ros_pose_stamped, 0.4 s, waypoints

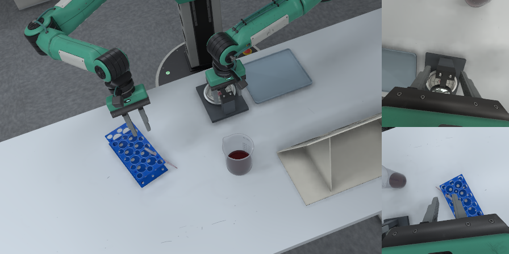R 700 -347 927, 42 10 -90, 8 -99 -8, 30. L 604 -66 850, -1 1 -100, 10 -100 -1, 66. Camera 1474 -258 1962, -58 4 -82, 24 96 -12
right_pose: {position: {x: 0.6999, y: -0.3472, z: 0.9273}, orientation: {x: -0.975, y: -0.029, z: -0.216, w: 0.047}}
right_gripper: {position: 0.0303}
left_pose: {position: {x: 0.6043, y: -0.0660, z: 0.8501}, orientation: {x: -0.999, y: -0.048, z: 0.003, w: 0.003}}
left_gripper: {position: 0.0659}

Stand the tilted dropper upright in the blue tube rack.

right_pose: {position: {x: 0.7000, y: -0.3472, z: 0.9273}, orientation: {x: -0.975, y: -0.029, z: -0.216, w: 0.047}}
left_pose: {position: {x: 0.6045, y: -0.0665, z: 0.9128}, orientation: {x: -0.999, y: -0.048, z: 0.003, w: 0.003}}
